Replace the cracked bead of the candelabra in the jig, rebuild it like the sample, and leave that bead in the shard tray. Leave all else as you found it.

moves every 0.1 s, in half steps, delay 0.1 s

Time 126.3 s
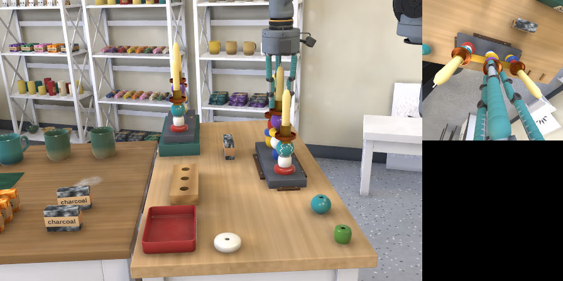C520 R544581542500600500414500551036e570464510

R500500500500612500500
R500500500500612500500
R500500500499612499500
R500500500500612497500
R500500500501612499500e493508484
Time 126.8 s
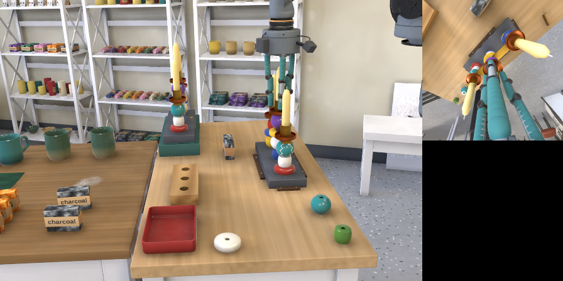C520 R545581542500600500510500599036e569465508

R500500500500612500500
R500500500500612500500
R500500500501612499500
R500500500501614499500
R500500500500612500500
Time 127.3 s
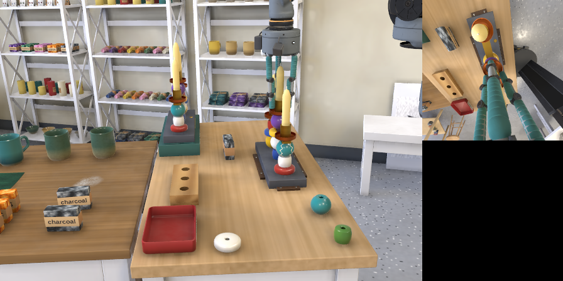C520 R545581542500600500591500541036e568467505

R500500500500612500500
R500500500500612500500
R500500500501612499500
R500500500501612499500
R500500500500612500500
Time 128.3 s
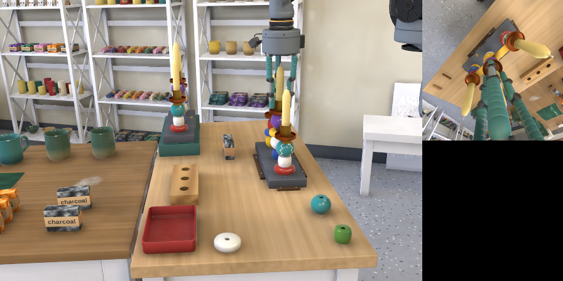C520 R545581542500600500502500400036e567470501

R500500500500584500500
R500500500500548500500
R500500500500482500500
R500500500500422500500
R500500500500394500500
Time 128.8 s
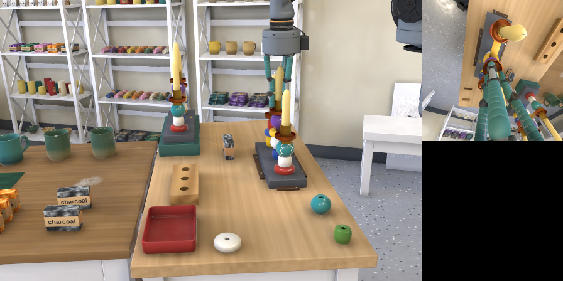C520 R545581542500600500459500409026e567472500

R500500500500388500495
R500500500500390500500
R500498500500390500500
R500498500500390500500
R500498500500390500500
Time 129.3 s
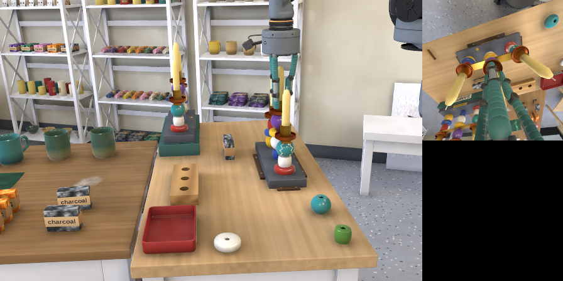C520 R545581542500600500556500417026e567469502

R500498500499390501500
R500498500499390501500
R500498500499390501500
R500498500499390501500
R500498500499390501500
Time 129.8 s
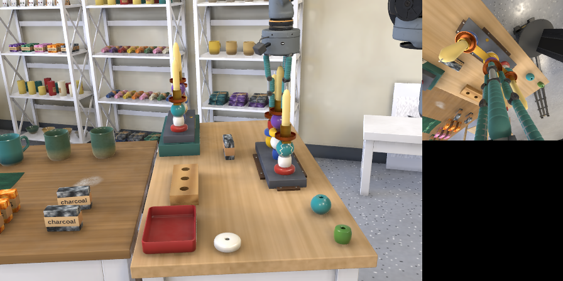C520 R545581542500600500600500505026e568467504

R500498500500390500500
R500498500500388500500
R500498500500388500500
R500498500499388501500
R500498500499390501500
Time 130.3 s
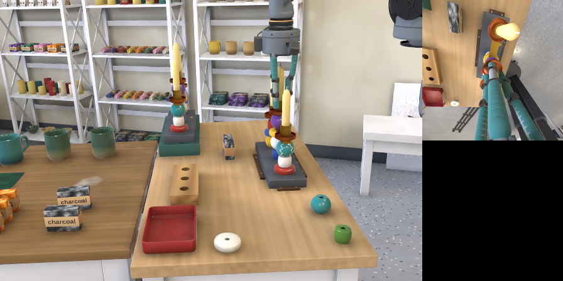C520 R545581542500600500548500588026e568465506

R500496500500390500500e501498501
R500496500500390500500
R500496500500390500500
R500496500499390501500
R500496500499390501500
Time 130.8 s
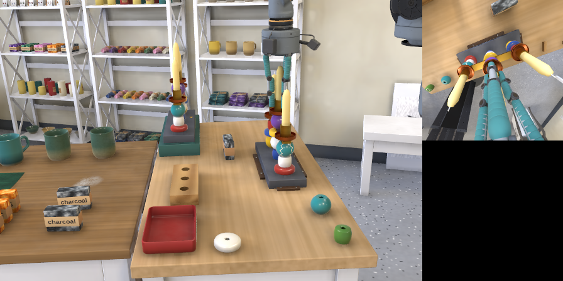C520 R545581542500600500450500587026e569465508

R500496500500388500500
R500496500500390500500
R500496500500396500500
R500496500501436501500
R500496500499476501500
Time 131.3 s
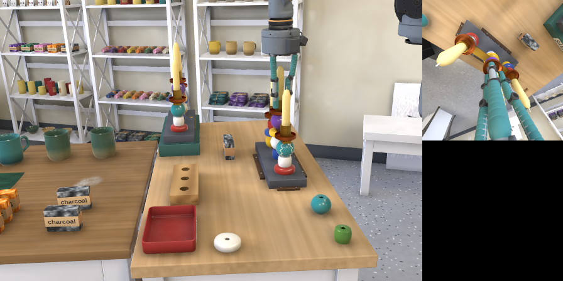C520 R544581542501600500401501514026e571464510

R500496500500496500500
hold
hold
R500496500500520500510
R500496500500542500500
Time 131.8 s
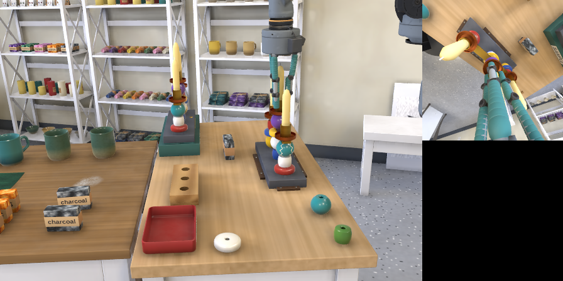C520 R544581542500600500400500505026e571464511

R500498500500572500500
R501502499500598500500
R500502500500610500500
R500500500501612499500
R501500499500612497500
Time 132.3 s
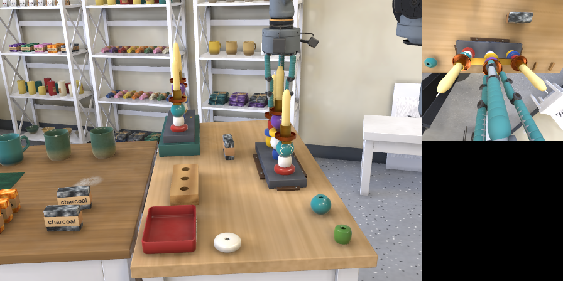C520 R544581542500600500434500575036e570464509

R501500499499612499500
R500502500500612500500e493506487
R500502500500612500500
R499500499501612499500
R500498500501612499500
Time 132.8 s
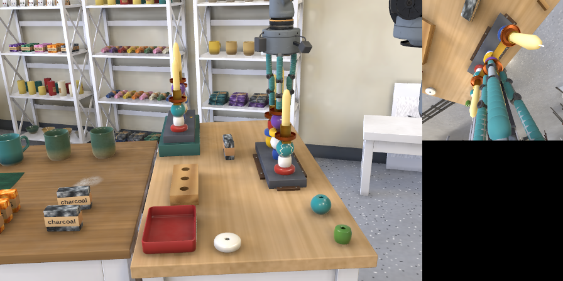C520 R545581542500600500531500595036e569465507

R500500500500612500500
R500500500500612500500
R500500500500612500500
R500502500501612499500
R500500500501612499500
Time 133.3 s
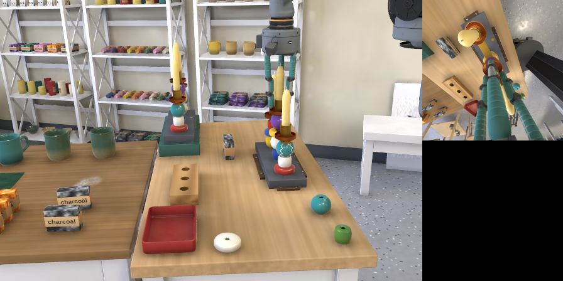C520 R545581542500600500598500521036e568466505

R500500500500612500500
R500500500500612500500
R500500500500612500500
R500500500499614499500
R500500500499612499500
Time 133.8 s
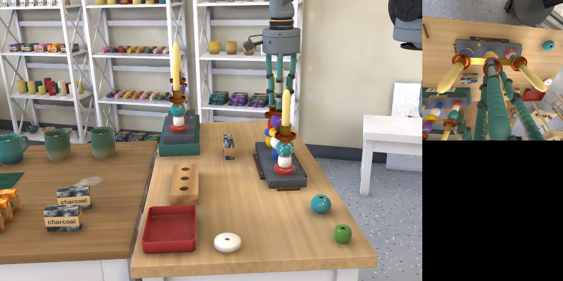C520 R545581541500600500568500426036e568468503

R500500500501612499500e498510486
R500500500501612499500
R499500499501612499500
R500500500500608500486
R500500500500586500500
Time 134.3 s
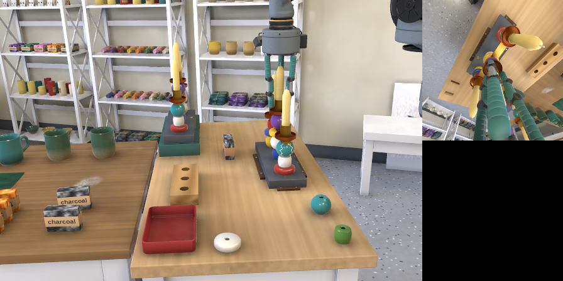C520 R544581541500600500471500404036e567471500

R501500501500548500500
R500500500500482500500
R500500500500422500500
R500500500500394500500
R500500500500390500495
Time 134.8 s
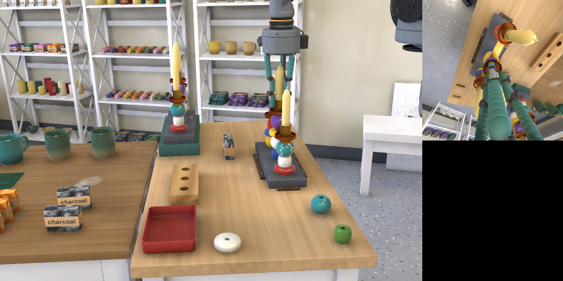C520 R545581542500600500477500403026e567471500

R500500500500390500500
R500500500500388500500
R500500500501390501500
R500498500501390501500
R500498500500390500500
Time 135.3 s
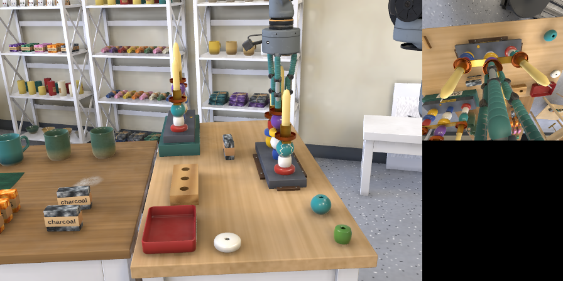C520 R545581542500600500571500430026e567468502

R500498500499390501500
R500498500499390501500
R500498500500388500500e500498503
R500498500500390500500
R500498500500390500500
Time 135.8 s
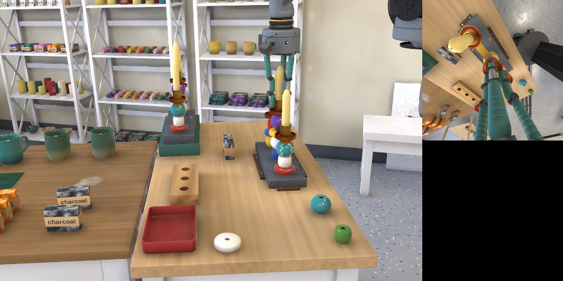C520 R545581542500600500597500525026e568467504

R500498500500390500500
R500498500500388500500
R500498500500388500500
R500498500500390500500
R500498500499390501500
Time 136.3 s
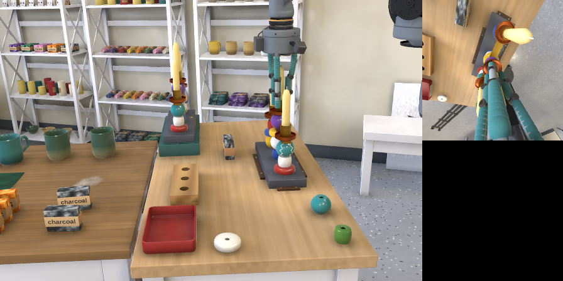C520 R545581542500600500529500596026e569465506

R500498500499390501500
R500496500500388500500
R500496500500390500500
R500496500500390500500
R500496500500388500500
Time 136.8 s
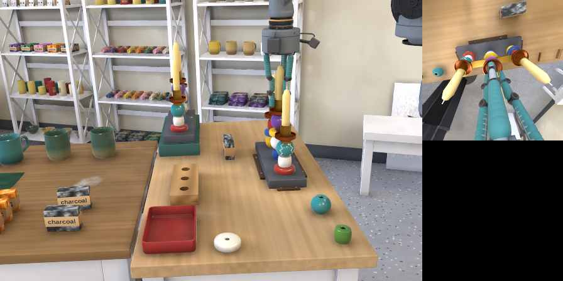C520 R544581542500600500433500575026e570464509

R500496500499390501500
R500496500499398501500
R500496500500434500500
hold
hold
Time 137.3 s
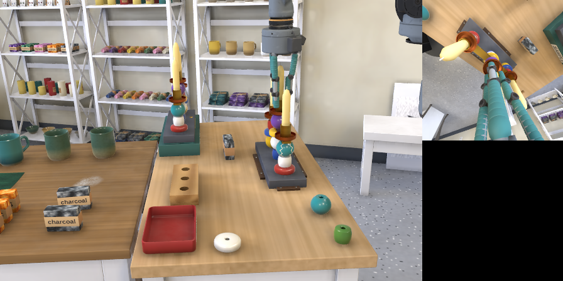C520 R544581542500600500400500504026e571463510

hold
R500496500500518500510
R500498500500542500500
R500498500500570500500
R501500499500592500500
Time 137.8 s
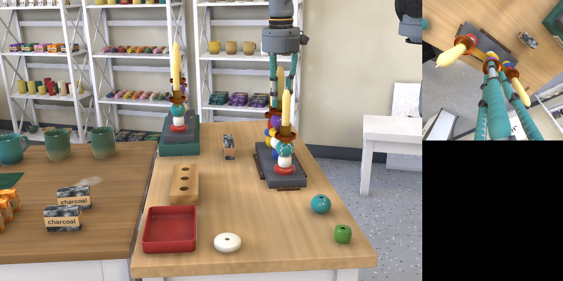C520 R544580542500600500402500518030e571463510

R501500499500602500500e490504487
R500500500500604497500
R499500499500604497500
R500502500501604499500
R503502500500604500500
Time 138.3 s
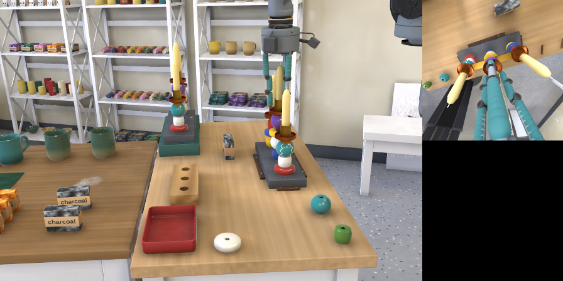C520 R544580541500600500463500593036e569464508

R500500500500604500500
R499500499500604500500
R499500499501604499500
R500500500500604500500
R500500500500604500500
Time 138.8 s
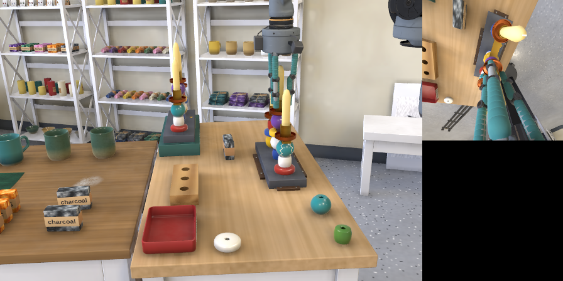C520 R544580541500600500555500583036e568465506

R500500500500606500500
R500500500501604499500
R500500500501604499500
R500500500500604500500
R500500500500604500500
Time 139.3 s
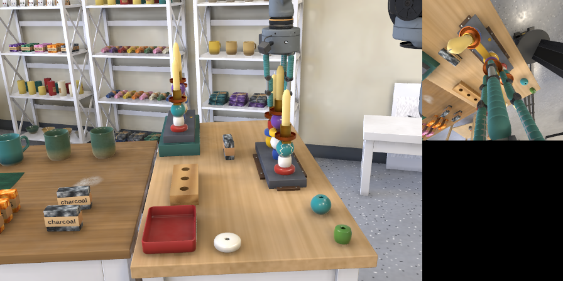C520 R544580542500600500599500511036e568467504

R500500500500606500500
R500500500500606500500
R500500500499604499500
R500500500499604499500
R500500500501604499500
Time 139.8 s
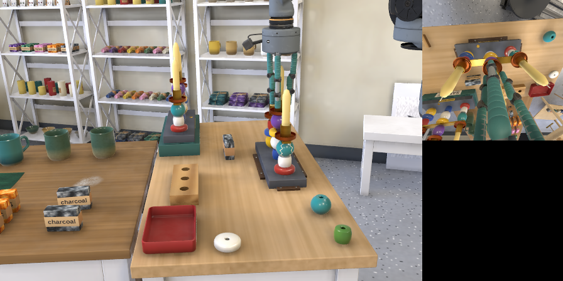C520 R545580542500600499558499418036e568468502

R499500499501604499500e498512483
R499500499500600500486
R500500500500580500500
R501500501501546499500
R501500501501482499500
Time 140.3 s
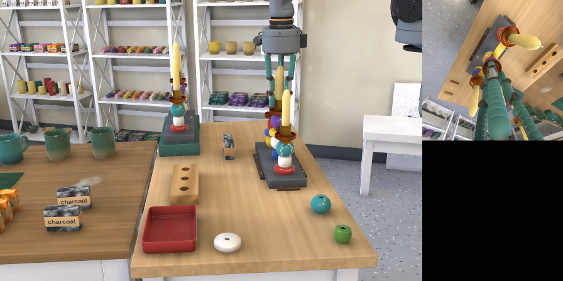C520 R545580542500600500477500403027e567471500

R500500500500422500500
R500500500500392500500
R500500500500386500495
R500500500500388500500
R500500500499388501500
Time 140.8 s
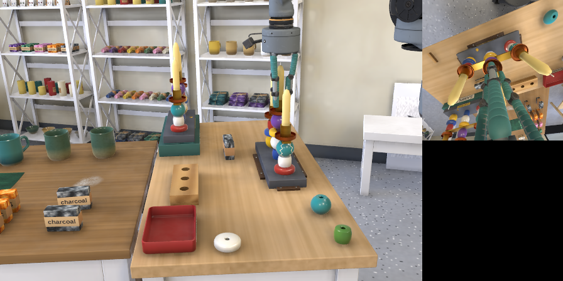C520 R545580542500600500552500414026e567469501

R500500500499388501500
R500500500500388500500
R500500500500390500500
R500498500499388501500
R500498500499388501500
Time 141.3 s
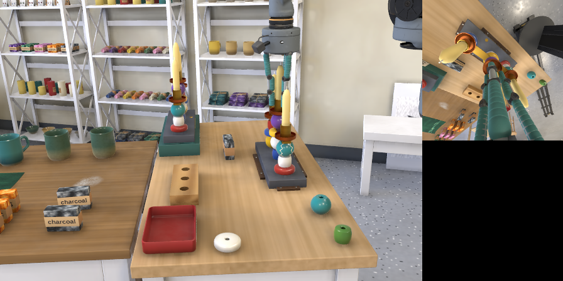C520 R545580542500600500600500490026e568467503

R500498500500388500500
R500498500500388500500
R500498500500388500500
R500498500500388500500
R500498500499388501500
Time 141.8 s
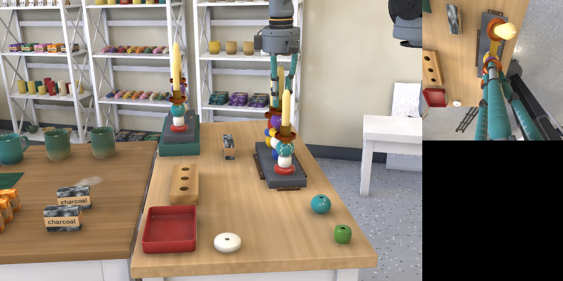C520 R545580542500600500559500581026e569465506

R500498500499388501500
R500498500500388500500
R500498500500388500500
R500498500500388500500
R500496500500388500500e501498501
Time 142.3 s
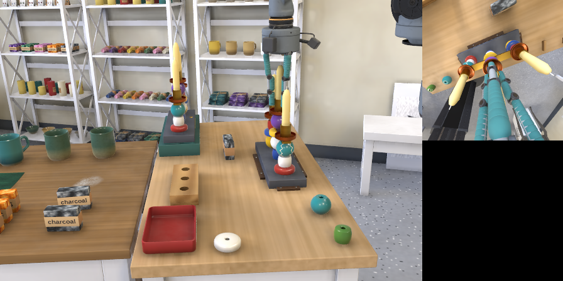C520 R545580542500600500451500587026e570464508

R500496500499388501500
R500496500499388501500
R500498500500396500500
R500500500500434500500
R500500500500476500500
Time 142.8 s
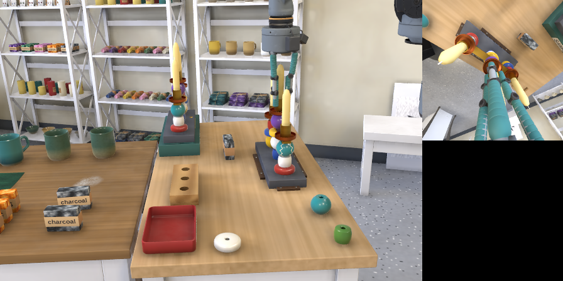C520 R544580542500600500400500508026e571463510

hold
hold
R501492499
R496484496
R475484485500506500500
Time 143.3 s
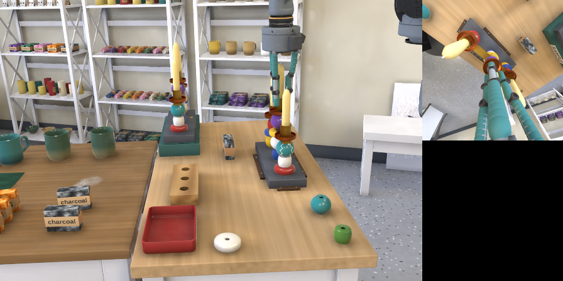C520 R545579542500600500400500504026e571463510

R451488472500514500500
R429498454500524500500
R419510439500532500500
R421518426500534500500
R428524419501534501500
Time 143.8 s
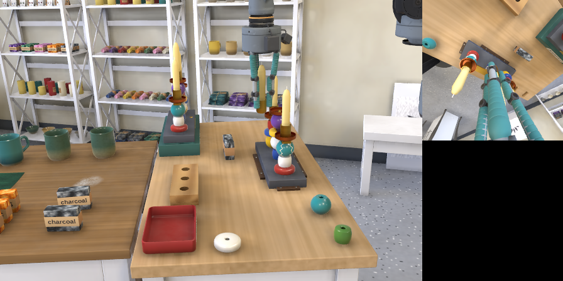C520 R529579530501600500403501524026e563464503

R443532414501534501500
R456538407500534500500
R471540403500534500500
R487542402500534500500
R507546400499536501500
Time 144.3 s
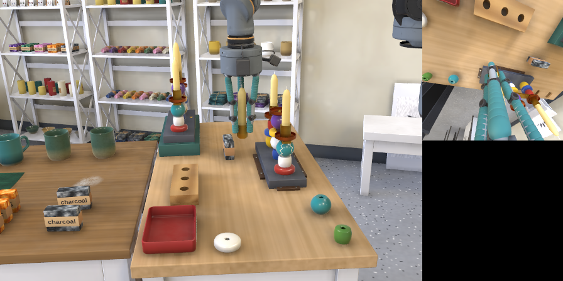C520 R516588506500600501415500553026e550468488

R524546403499536501500
R538544409500534500500
R550544414499534499500
R561544419499534499500
R570544428500534500500
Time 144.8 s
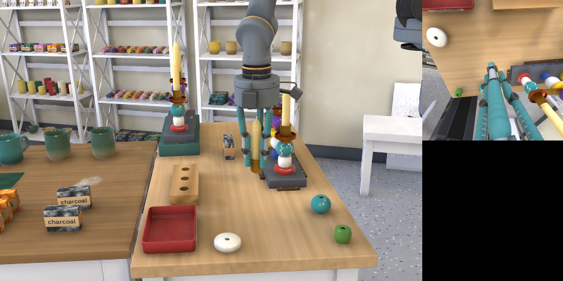C520 R525601481500600500436500577026e542470475

R572546440500534500500
R571548449499534499500
R553552463499528499500e482552495
R534552478501520499500e486556497
R519548491501510499500e486554502
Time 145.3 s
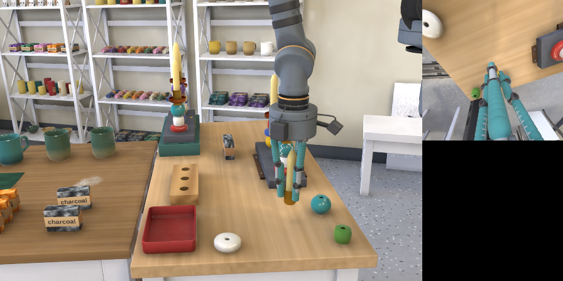C520 R542614467500600500461500592026e536480469

R506542497
R500532503
R497520503
hold
hold
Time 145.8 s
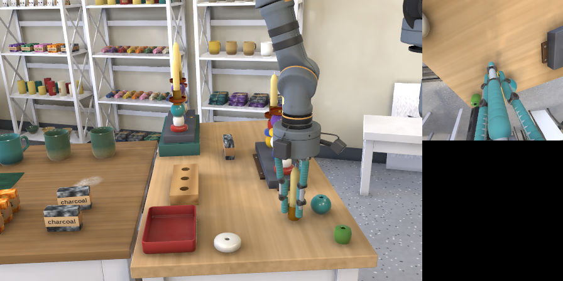C520 R543622466500600500464500593026e533490470

R499508499499500499514
hold
hold
hold
hold
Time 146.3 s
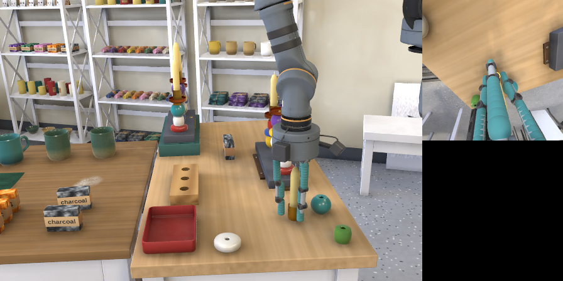C520 R543624466500600500464500593040e533491470

R501498501
hold
hold
hold
R500482500
R500462500
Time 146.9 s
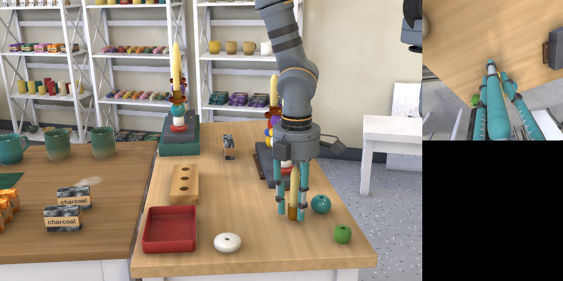C520 R543623466500600500464500593040e533491471

R500448500
R501440499
R501436499
R501436499
R500436500
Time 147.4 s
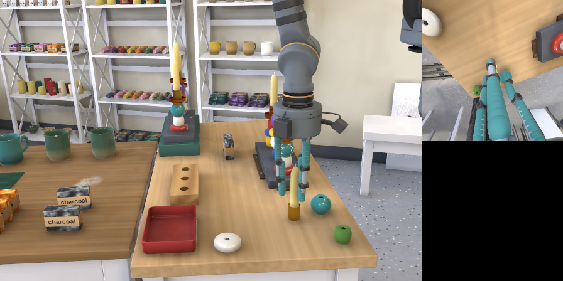C520 R543609466500600500464500593040e539476468

R500436500
R500434500
R500436500500504500503
R500438503500522500500e559450475
R501442510499546499500e563458473
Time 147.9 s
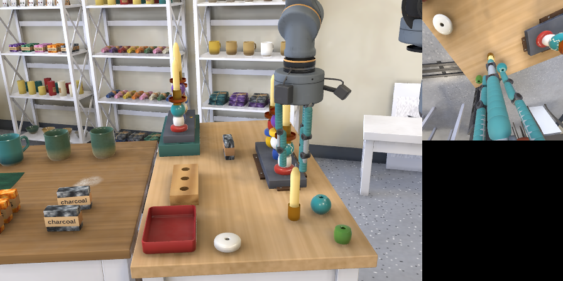C520 R543592467500600500465500594040e550459463

R501444521499574499500e560466479
R501446533500598500500
R502452542501608499500
R502454551501610499500
R502458554501608499500
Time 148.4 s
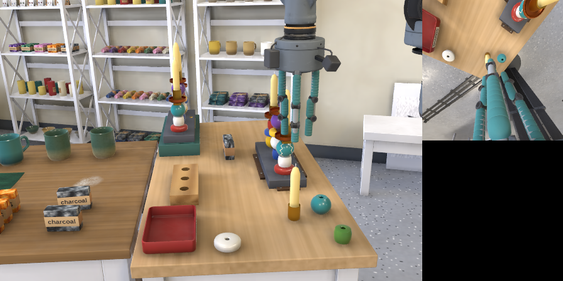C520 R543577473500600500534500594043e565450459

R502460554500608500500
R503462555500608500500
R501462557500608500500
R501464557501608499500
R501464557501608499500
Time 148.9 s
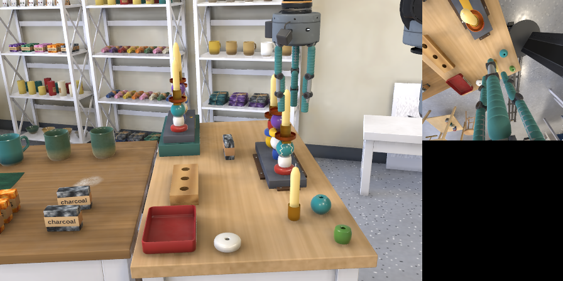C520 R544566488500600500598501521043e573447461

R503466558501608499500
R501468559500608500500
R501472559500608500500
R501476557500608500500
R502482551501608499500
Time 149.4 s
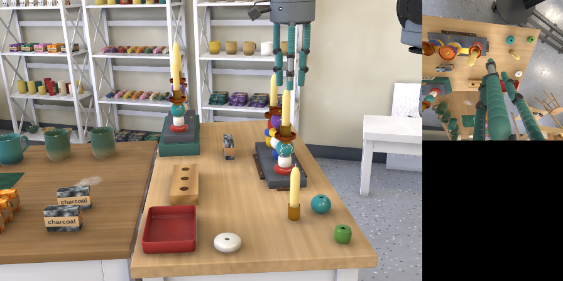C520 R545558502500600500576500435043e575447467

R500490547501608499500
R500500541500608500500
R502510537500606500500
R501522527501586499500
R500536517501562499500
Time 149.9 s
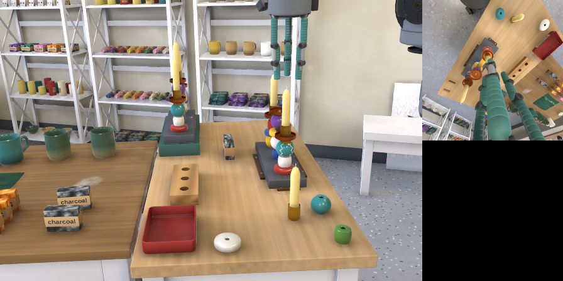C520 R545555516500600499477499403043e574451474

R500564506500532500500
R500590503501510501500e480544522
R500602500e475554526
R499600499e475552532
R500588500
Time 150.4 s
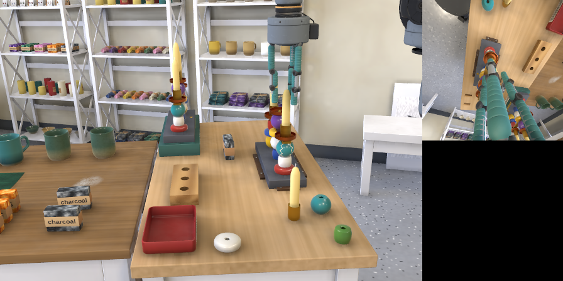C520 R545574518500600499449499414043e569461481

R500572500
R500550500
R500532500501500499476
R500516500
hold
